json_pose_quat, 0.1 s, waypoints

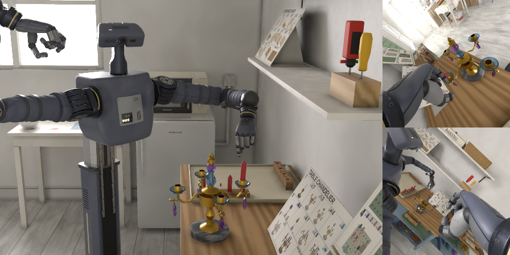R 219 -380 689, 17 30 -94, 47 81 34, 13, tips 18 27 107, 18 67 108, 6 43 74, -10 40 66, -22 39 60. L 489 248 291, 1 -3 -100, -47 88 -3, 17, tips 15 -25 124, 15 -69 126, 6 -43 74, -10 -40 66, -22 -39 59. Base. Camera 1444 -1076 829, -65 71 -26, 73 68 1
{"right": {"position": [0.219, -0.380, 0.689], "rotation": [0.043, 0.257, 0.951, 0.167], "gripper": 0.013, "thumb": [0.018, 0.027, 0.107], "index": [0.018, 0.067, 0.108], "middle": [0.006, 0.043, 0.074], "ring": [-0.010, 0.040, 0.066], "little": [-0.022, 0.039, 0.060]}, "left": {"position": [0.489, 0.248, 0.291], "rotation": [0.002, -0.240, 0.971, -0.015], "gripper": 0.017, "thumb": [0.015, -0.025, 0.124], "index": [0.015, -0.069, 0.126], "middle": [0.006, -0.043, 0.074], "ring": [-0.010, -0.040, 0.066], "little": [-0.022, -0.039, 0.059]}, "base": [0.000, 0.000, 0.000]}

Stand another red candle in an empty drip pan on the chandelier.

{"right": {"rotation": [0.039, 0.261, 0.950, 0.166], "gripper": 0.014, "thumb": [0.018, 0.027, 0.108], "little": [-0.021, 0.039, 0.060]}, "left": {"position": [0.468, 0.267, 0.273], "rotation": [0.001, -0.197, 0.980, -0.013], "gripper": 0.018, "thumb": [0.015, -0.024, 0.124], "middle": [0.006, -0.044, 0.075]}}
